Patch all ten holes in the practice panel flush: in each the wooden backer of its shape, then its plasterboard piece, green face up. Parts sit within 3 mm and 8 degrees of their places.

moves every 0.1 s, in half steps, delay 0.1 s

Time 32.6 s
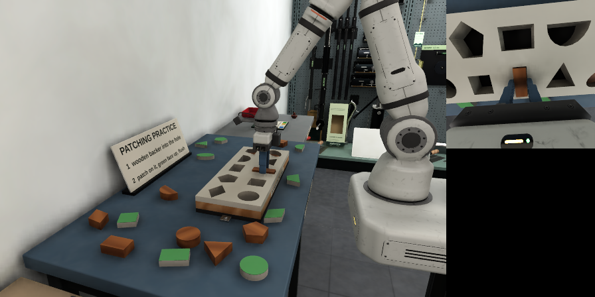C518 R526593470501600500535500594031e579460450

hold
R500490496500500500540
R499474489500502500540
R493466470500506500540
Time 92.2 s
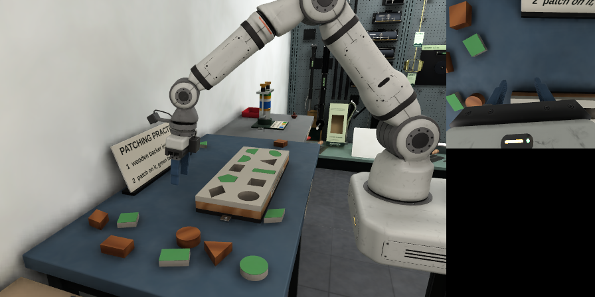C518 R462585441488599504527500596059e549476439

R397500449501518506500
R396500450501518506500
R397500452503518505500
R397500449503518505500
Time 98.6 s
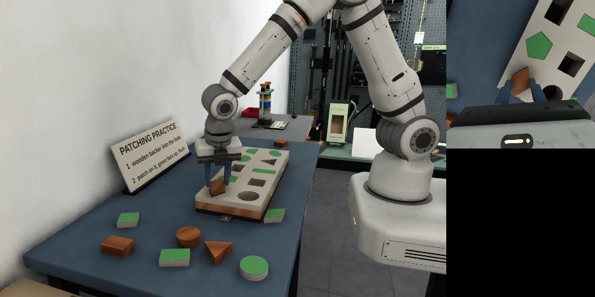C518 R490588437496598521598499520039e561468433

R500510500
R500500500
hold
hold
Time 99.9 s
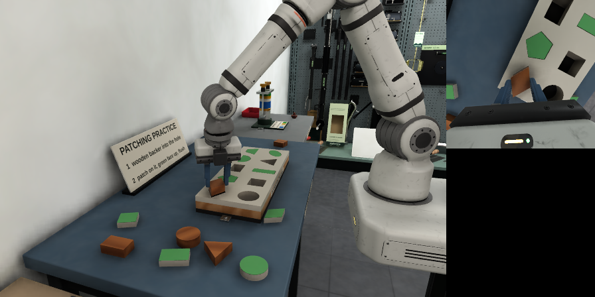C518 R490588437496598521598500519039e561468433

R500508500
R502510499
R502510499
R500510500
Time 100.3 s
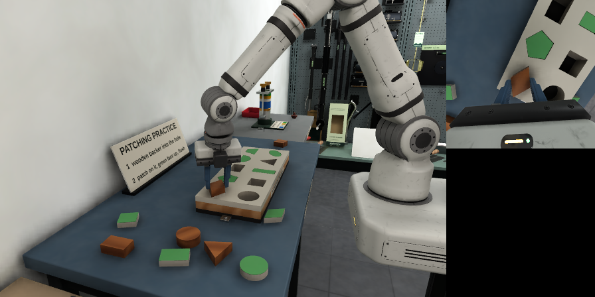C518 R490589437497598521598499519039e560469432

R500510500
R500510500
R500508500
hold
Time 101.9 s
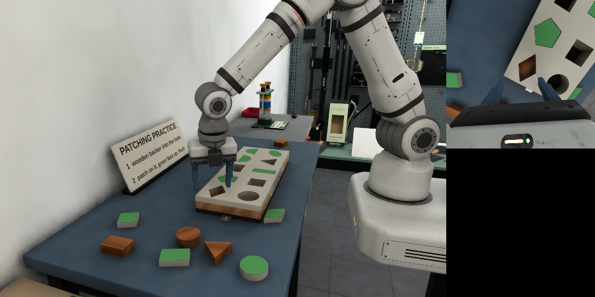C518 R486586427497599516597499523074e559469430

R458500398484492495500
R458504396484492495500
R462510409485492497500
R471518431487494497500
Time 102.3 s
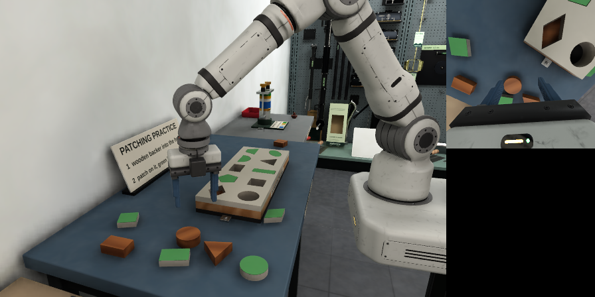C518 R477586406500600505596499528074e553474424

R483520459493496499500
R493518481
R499514494
hold
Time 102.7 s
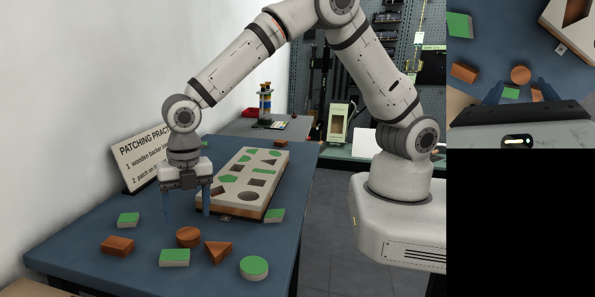C518 R474590398501600501595499531074e548479420

hold
hold
hold
R500506500500506500500
R500514500499510498500
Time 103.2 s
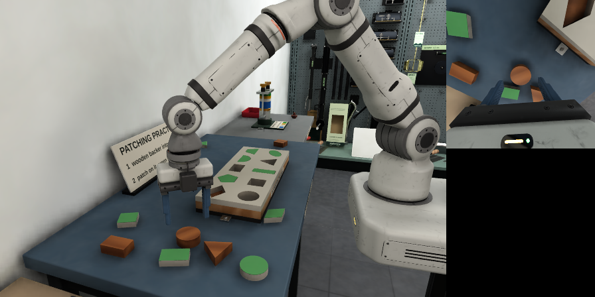C518 R474590398500600501595499531074e547479420

R500524500499508498500
R500532500
R500538500
R500538500501500502496
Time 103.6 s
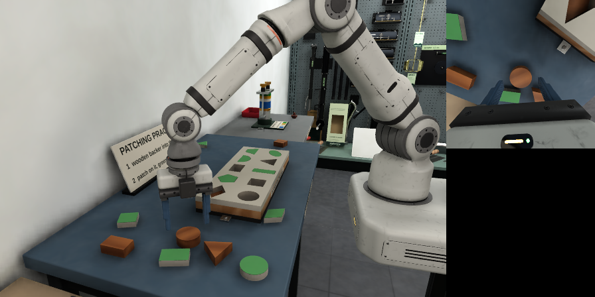C518 R474595398501600500597499526074e545482419

R500526500
hold
R500500500500500500496
hold
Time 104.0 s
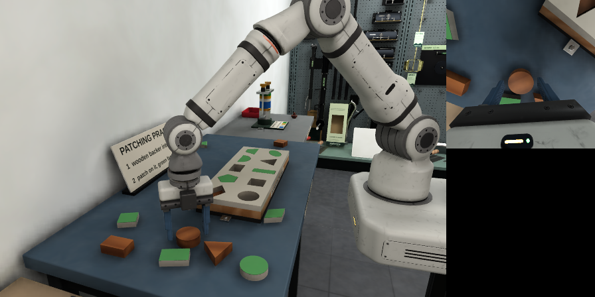C518 R474601398501600501597499526070e543484418

R500500500500500500496
hold
R500498500500500500496
hold
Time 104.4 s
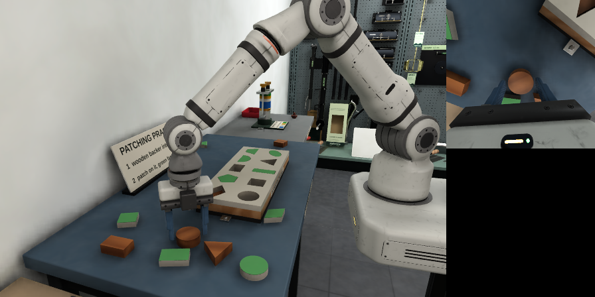C518 R474601398501600501597499526064e543484418

R500500500500500500496
hold
R501500502500500500496
hold
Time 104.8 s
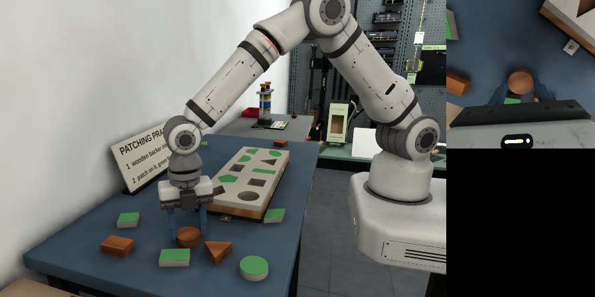C518 R474601398501600501597499526056e543484418

hold
R502478499
R506456504500500500496
R520436517
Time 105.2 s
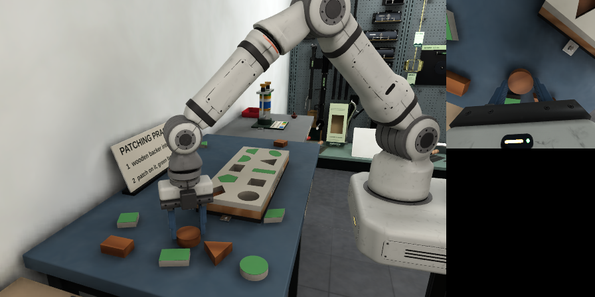C518 R474599399501600501597499526054e544483419

R537432533
R559442548
R575458563
R584476571
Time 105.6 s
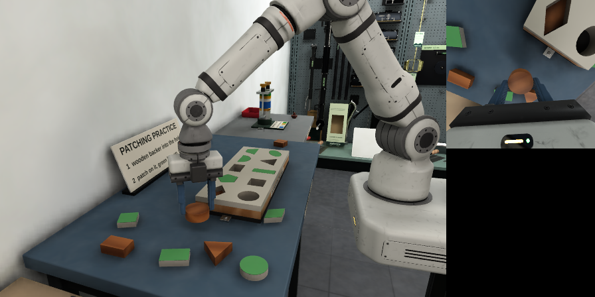C518 R481586405500600500597500526054e554474423

R585488573
R585496573
R581502571
R569508559
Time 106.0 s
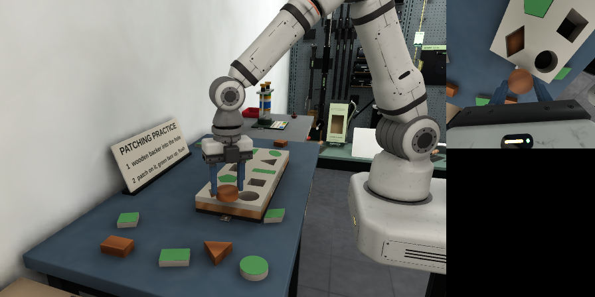C518 R499583420500600500597500526054e568464431

R552514543
R528516524
R512516510
R504510503
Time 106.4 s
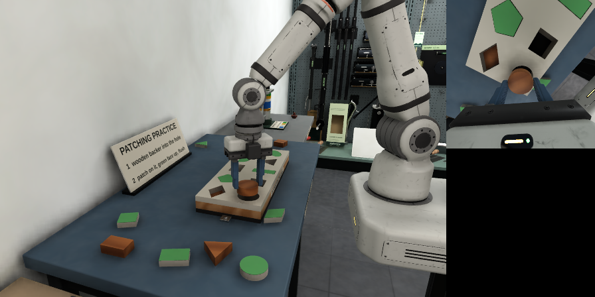C518 R510586429501600500597499526054e575461435

R500504500
hold
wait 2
R500500500
R500504500
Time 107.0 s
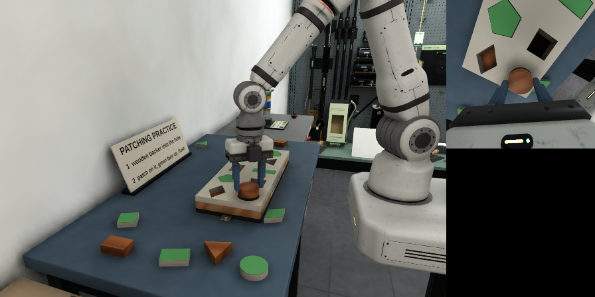C518 R511587429501600501597499526054e574461435

R499506498
R499508498
R500510500
R501512502
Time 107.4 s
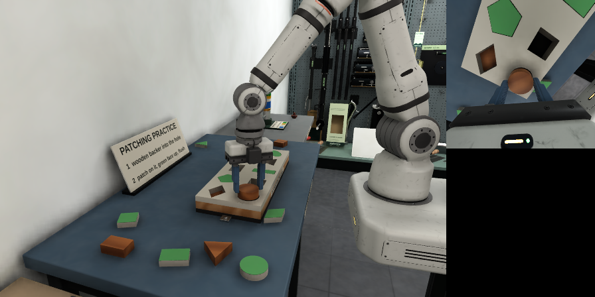C518 R510588429501600501597499526054e573462435

R500500500
hold
hold
hold
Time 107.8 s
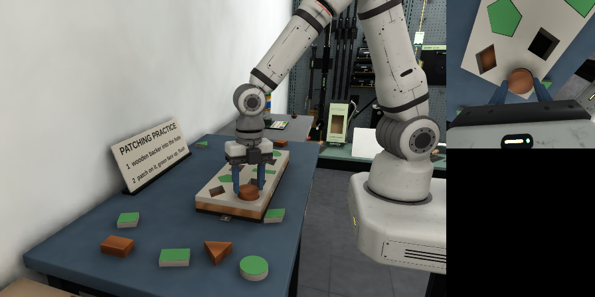C518 R510589429501600501597499526054e573462435

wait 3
R501498502
R503496501
hold
hold
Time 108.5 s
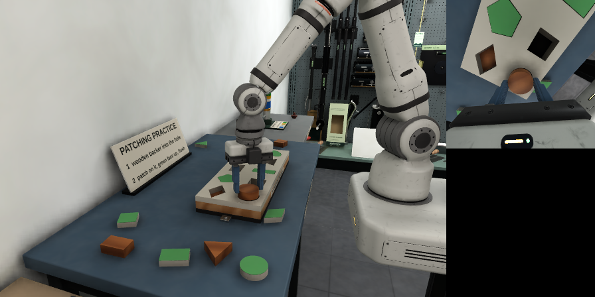C518 R511588429501600501597499526054e573462435

R500502500
R500506500
R500508500
R500510500
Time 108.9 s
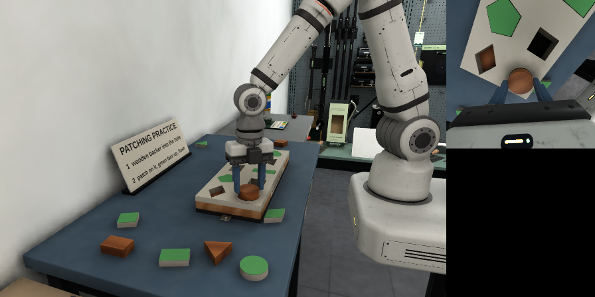C518 R511589429501600501597499526054e573462435

R500510500
R500510500
R500510500
R500510500
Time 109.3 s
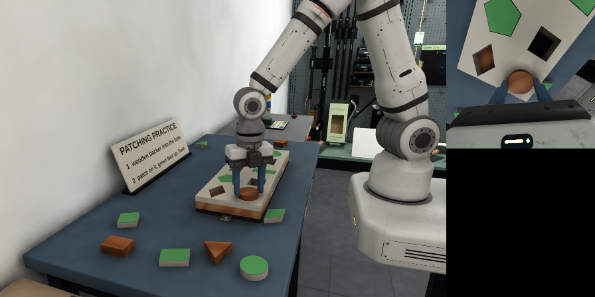C518 R511591429501600501597499526054e571463435

hold
hold
hold
R500500500500500500510
R500500500500500500507
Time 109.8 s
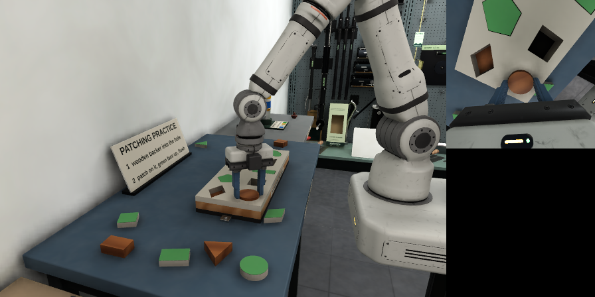C518 R511592429501600501597499526054e570463434

hold
hold
R501494497500500500513
R501480493
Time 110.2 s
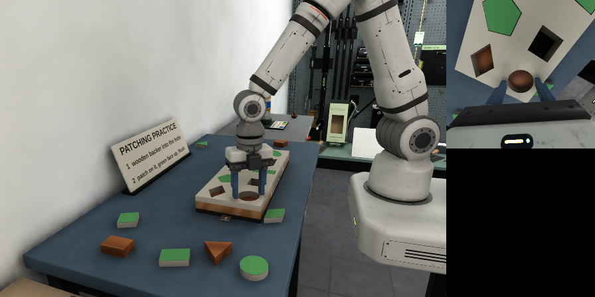C518 R511592429501600501597499526061e570463434

R500468478
R499468451500498500500
R497476425
R496488410500498500500
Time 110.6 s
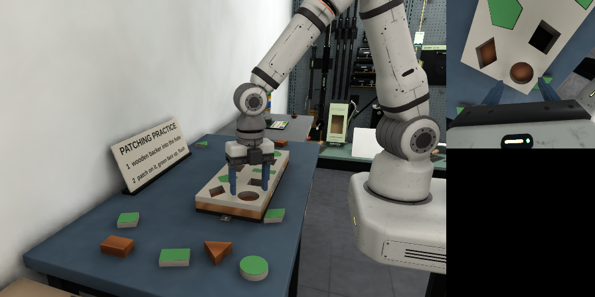C518 R511587424501600501596499526074e574462433

R496496405498498501500
R495500403498496501500
R496500401
R496500401
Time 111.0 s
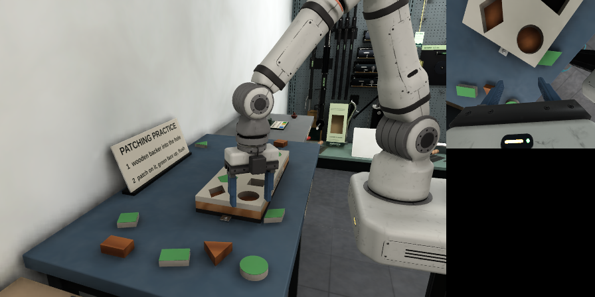C518 R510586405500600501596499528074e573463426

R497500403499498498500
R497504403
R496510410498496501500
R497516429
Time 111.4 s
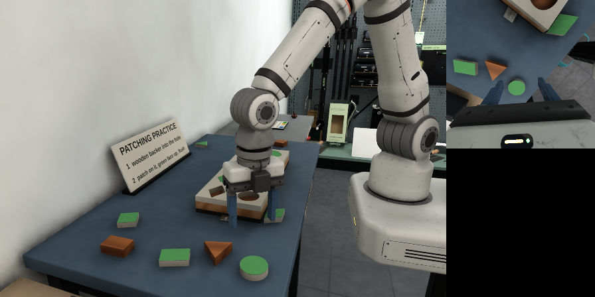C518 R509586384501600501596499530074e570466416

R499518455
R501518479
R498514492
R499508498
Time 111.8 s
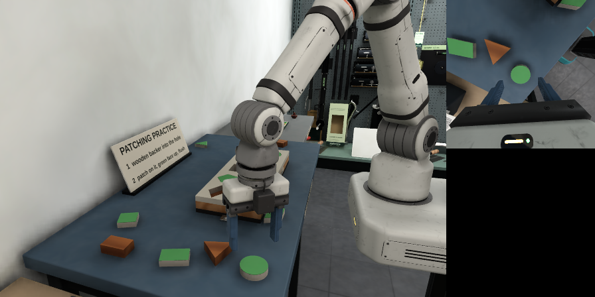C518 R508589374500600501595500531074e567469410

hold
R501500502
hold
hold
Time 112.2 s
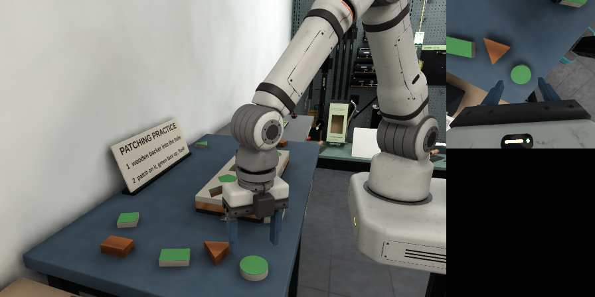C518 R508591373500600500595500531074e566470410

hold
R500506500500506500500
R501514502500510500500
R501528502500508500500
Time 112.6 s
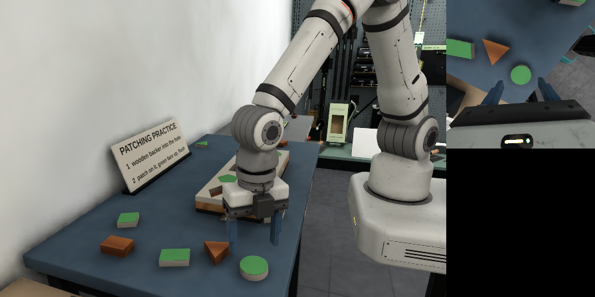C518 R508591374500600500596500528074e566470410

R501538502
R502546499
R502544499500500500496
R500528500
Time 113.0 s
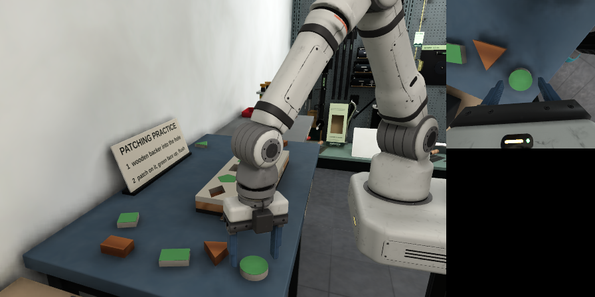C518 R509600374500600500597500526074e562472408

R500512500500500500496
hold
R500500500500500500496
hold
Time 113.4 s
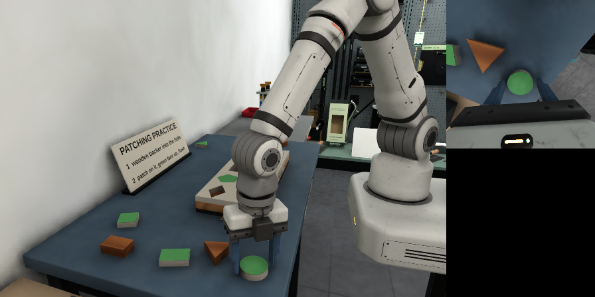C518 R509602374500600500597500526063e560474406

R500498500500500500496
hold
R500500500500500500496
hold
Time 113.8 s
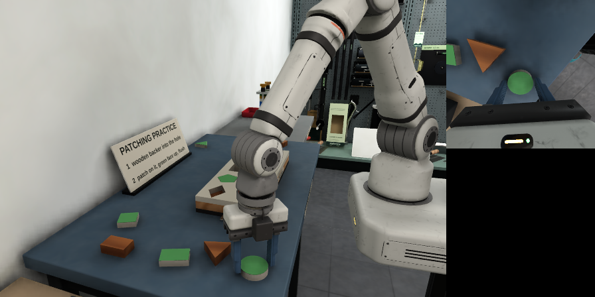C518 R509602374500600500597500526055e560474406

R501500502500500500496
hold
R500500500500500500496
hold
R500490500
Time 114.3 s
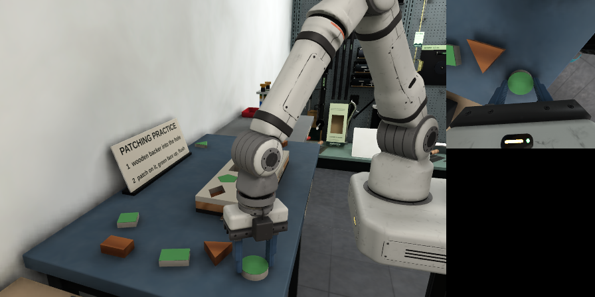C518 R508602374500600500597500526054e560474406

R501470502
R500450513
R501434533
R502436557
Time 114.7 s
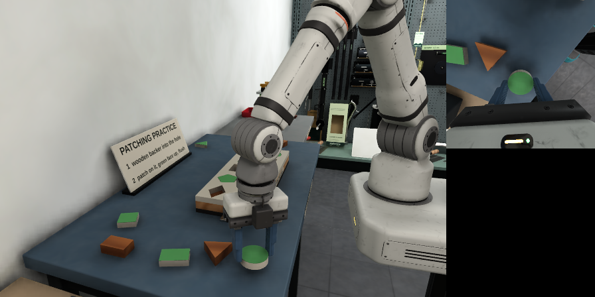C518 R509595376500600500597500526054e563472409

R504448581
R503466597
R502480605
R503492606
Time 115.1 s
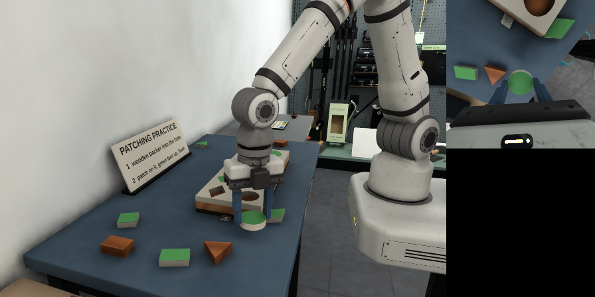C518 R509585393500600500597500526054e571465419

R503498606
R504500608
R504502608
R503506597
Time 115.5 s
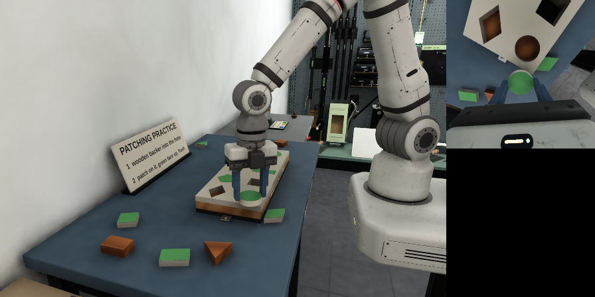C518 R510585415501600500597500526054e574462429

R501512576
R501516549502500499500
R500516522
R499512507
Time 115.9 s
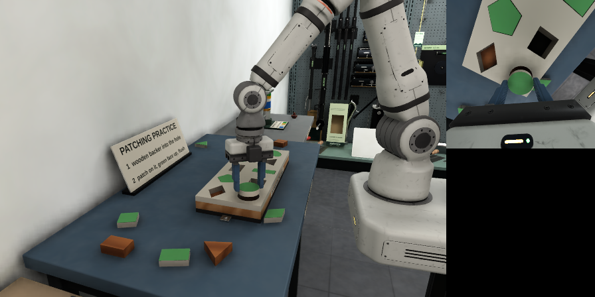C518 R510587429501600500597499526054e574461435

hold
R500502500
hold
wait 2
R500502500
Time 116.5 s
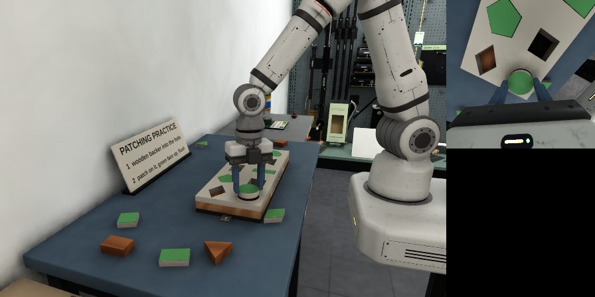C518 R510589430501600500597499526054e573462435

R502504499
R502506499
R500508500
R500508500
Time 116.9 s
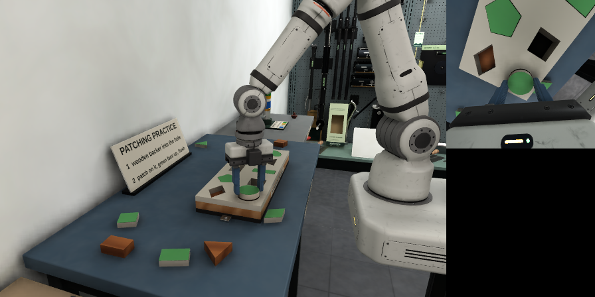C518 R511590429501600500597499526054e572462435

R500508500
R500508500
R500510500
R500508500
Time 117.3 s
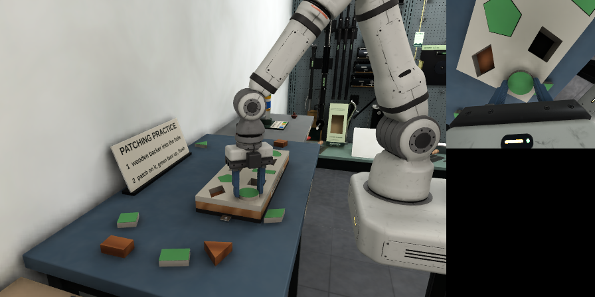C518 R510592429501600500597499526054e571463435

hold
hold
hold
R500500500500500500510
R500500500500500500507
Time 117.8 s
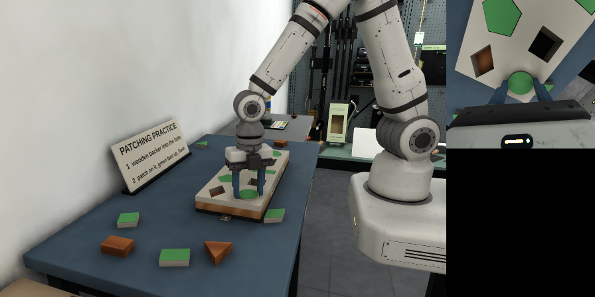C518 R510592429501600500597499526054e570463435

hold
hold
R499490498500500500512
R498476492
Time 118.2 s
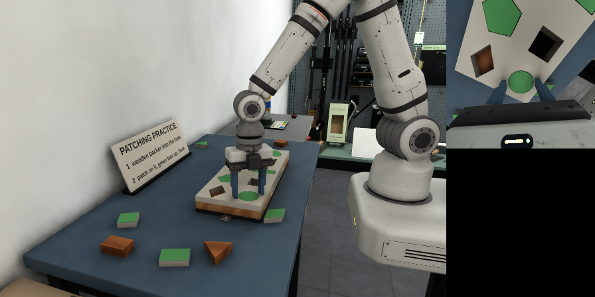C518 R510592429501600500597499526061e570463435

R491466473500496500500
R478468448500494500500
R469480426500492500500
R464492413500492500500
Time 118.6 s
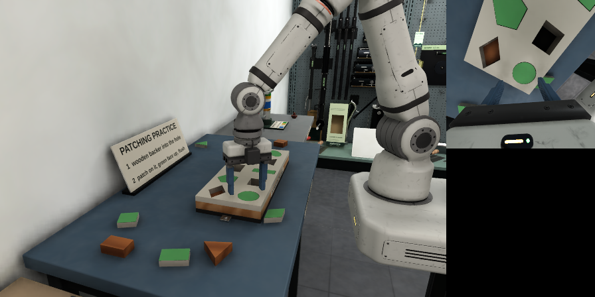C518 R508587424501600500596499528073e572462433

R462496409500490500500
R462498409500490500500
R461502407498490501500
R461504407498490501500
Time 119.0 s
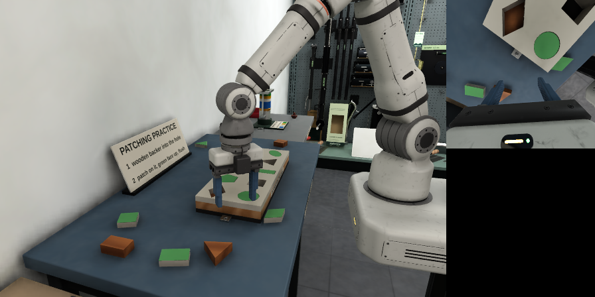C518 R500585406501600501594499535073e567466425

R467510418498492501500
R475518439500494500500
R485520463500496500500
R494518483
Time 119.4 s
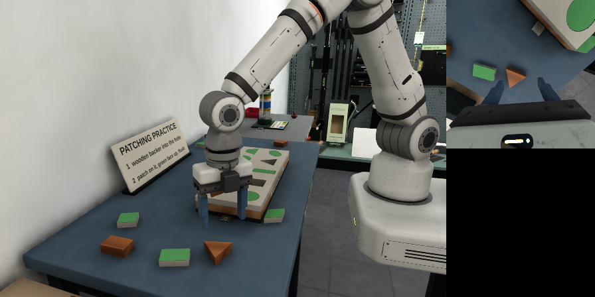C518 R493588389501600501592499540073e560471417

R497512495
hold
R500502500
hold
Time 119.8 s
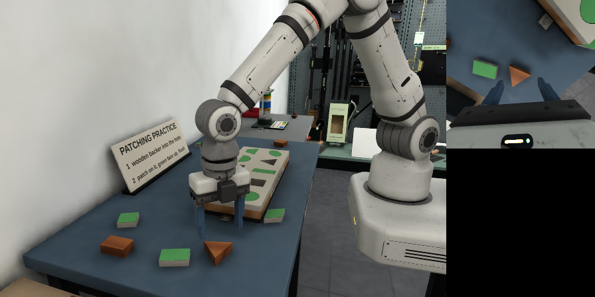C518 R492591386501600501591499541073e558473415

hold
hold
R501520502
R501542502
R500550500500498500500
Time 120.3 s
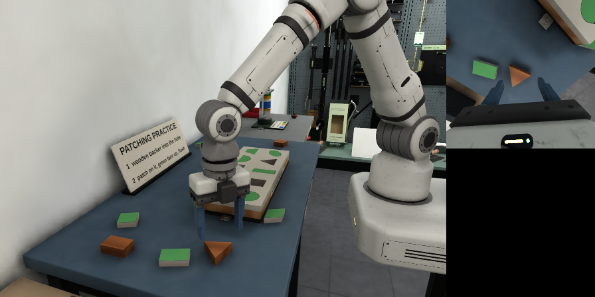C518 R492592387501600501591499541073e557474415

R500540500500498500496
R500522500
R500510500500500500496
R500502500498500501496
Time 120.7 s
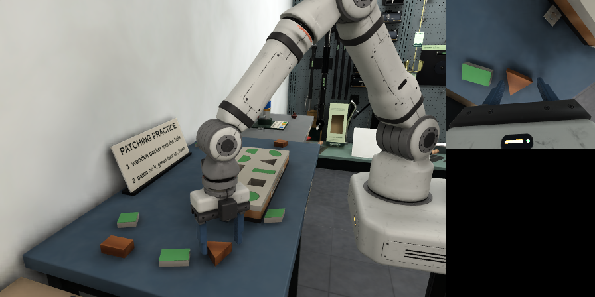C518 R493600387501600501591499542069e553477413

R500500500
R500498500500500500496
R500500500
R500500500500500500496
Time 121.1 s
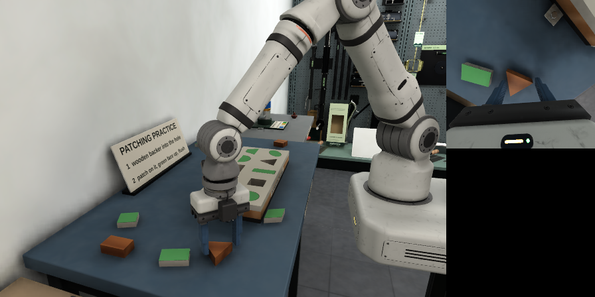C518 R492601387501600500591499542061e553477413

hold
R500498500500500500496
hold
R500500500500500500496
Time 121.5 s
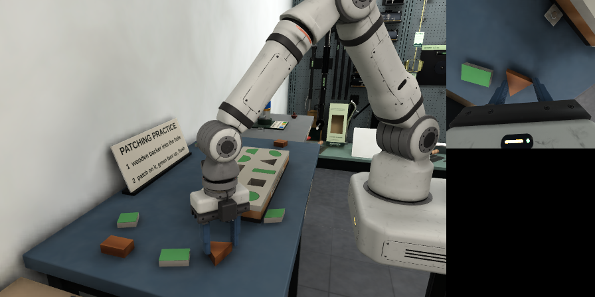C518 R492601387501600500591499542054e553477413

R500498500
R501480502500500500496
R503460505
R509440522
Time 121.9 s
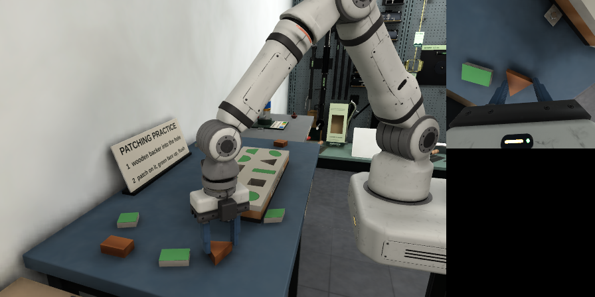C518 R492599387501600500591499542053e554476413

R518432543500498500500
R528440567500494500500
R534456584500494500500
R540474594502494499500
